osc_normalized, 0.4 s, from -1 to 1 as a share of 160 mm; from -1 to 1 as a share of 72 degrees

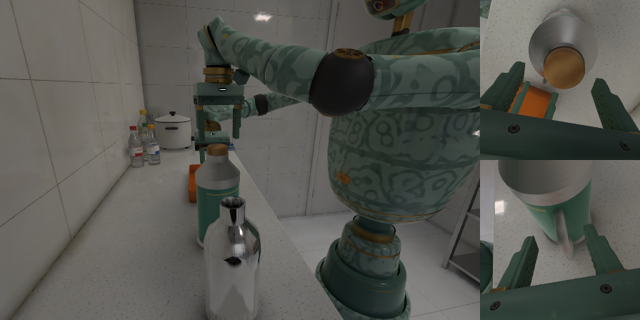R 525 -103 180, 0 75 -66, 100 0 0, 54. L 521 1 300, 0 1 -100, 98 22 0, 78. Base. Camera 585 541 412, -20 -93 -31, -98 21 2

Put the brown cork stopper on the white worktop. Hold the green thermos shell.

[0.012, 0.119, -0.115, 0.000, 0.000, -0.003, 0.02, 0.026, 0.006, -0.161, 0.000, 0.000, 0.000, -0.42, 0.000, 0.000, 0.000]
